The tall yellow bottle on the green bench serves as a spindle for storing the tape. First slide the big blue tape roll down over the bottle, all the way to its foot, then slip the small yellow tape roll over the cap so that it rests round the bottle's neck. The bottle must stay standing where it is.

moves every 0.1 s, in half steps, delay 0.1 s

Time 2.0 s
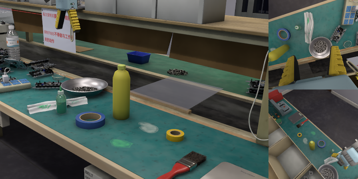C519 R430552596500600500426500567092e383491564

hold
B500497498
B500489492
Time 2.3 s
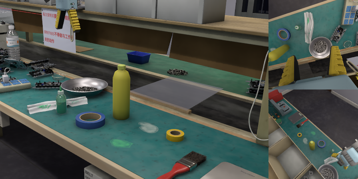C519 R430552595500600500426500567092e383491564

B500478484
B500467477
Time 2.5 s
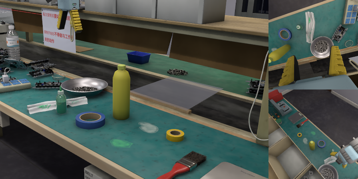C519 R437552589500600500428500569092e389491559

B501457471
B502449465
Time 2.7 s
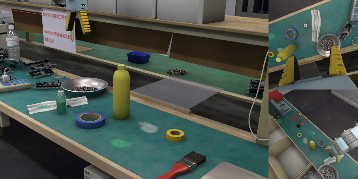C519 R450552577500600500431500572092e401491548

B504443461
B506439458
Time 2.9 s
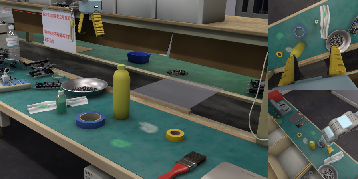C519 R467552559500600500435500576092e416491534

B508437456
B510437456
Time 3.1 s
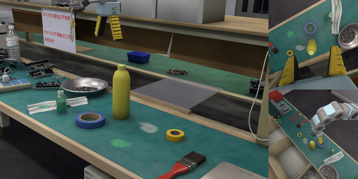C519 R486552538500600500441500580092e434491517

B512439457
B514443460
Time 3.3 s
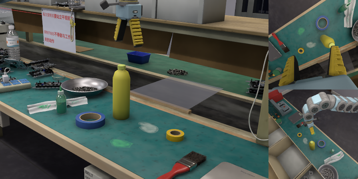C519 R504552517500600500446500584092e450491499

B514449463
B513457468
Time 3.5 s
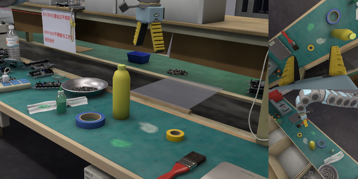C519 R519552498500600500451500587092e464491484

B511465474
B509475481
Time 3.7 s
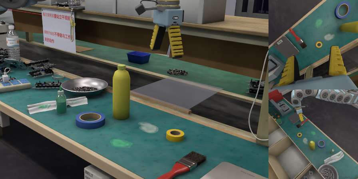C519 R529552485500600500455500589092e474491472

B506485489
hold
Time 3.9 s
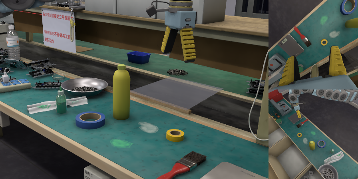C519 R534552478500600500457500590092e478491467

hold
hold
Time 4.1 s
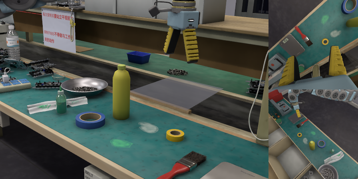C519 R533552479500600500457500590092e478491467

hold
hold
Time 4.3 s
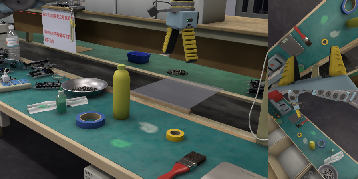C519 R533552479500600500457500590092e478491468

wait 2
R500494500
R500482500e500482500
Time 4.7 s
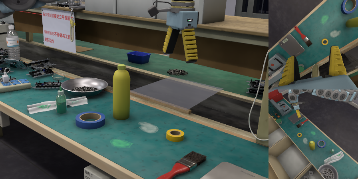C519 R533552479500600500457500590092e478491468

R500466500e500466500
R500454502e500456500
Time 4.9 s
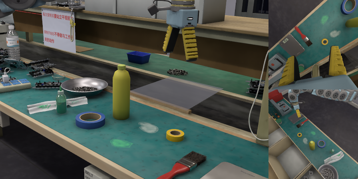C519 R533549479500600500457500590092e478487467

R500456500e502458500
R500458500e502460500
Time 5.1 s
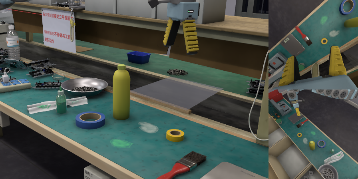C519 R533544479500600500457500590092e478482467

R500462500e500460500
R500470500e500466500
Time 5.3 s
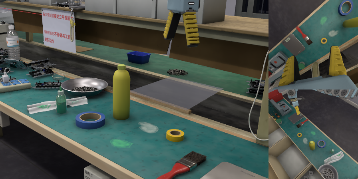C519 R534539479500600500457500590092e478478467

R500482500e498476502
Re498492502
